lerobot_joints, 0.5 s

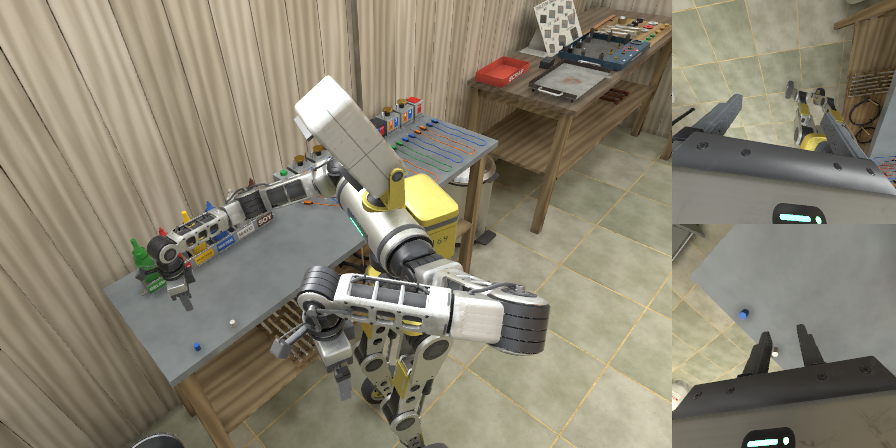R joints 70 24 -60 60 63 -99 31, 572 -203 118, -1 -1 -100, -2 -100 1, 36. L joints 3 122 21 119 129 -93 36, 302 317 361, 0 0 -100, 0 -100 0, 110. Torso joints 482. Base. Camera 404 767 1095, -23 -72 -65, -92 37 -9
{"right_j1.pos": 70.3, "right_j2.pos": 24.0, "right_j3.pos": -60.1, "right_j4.pos": 60.5, "right_j5.pos": 63.3, "right_j6.pos": -99.3, "right_j7.pos": 30.9, "right_grip.pos": 33, "left_j1.pos": 3.0, "left_j2.pos": 121.8, "left_j3.pos": 21.5, "left_j4.pos": 119.0, "left_j5.pos": 129.4, "left_j6.pos": -93.4, "left_j7.pos": 35.6, "left_grip.pos": 100, "t1.pos": 482.3, "forward.pos": 0.0, "left.pos": 0.0, "turn_left.pos": 0.0}

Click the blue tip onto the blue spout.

{"right_j1.pos": 69.4, "right_j2.pos": 9.8, "right_j3.pos": -63.6, "right_j4.pos": 45.4, "right_j5.pos": 59.8, "right_j6.pos": -91.1, "right_j7.pos": 20.1, "right_grip.pos": 33, "left_j1.pos": 3.0, "left_j2.pos": 121.8, "left_j3.pos": 21.5, "left_j4.pos": 119.0, "left_j5.pos": 129.4, "left_j6.pos": -93.4, "left_j7.pos": 35.6, "left_grip.pos": 100, "t1.pos": 482.3, "forward.pos": -0.2, "left.pos": 0.0, "turn_left.pos": 0.0}
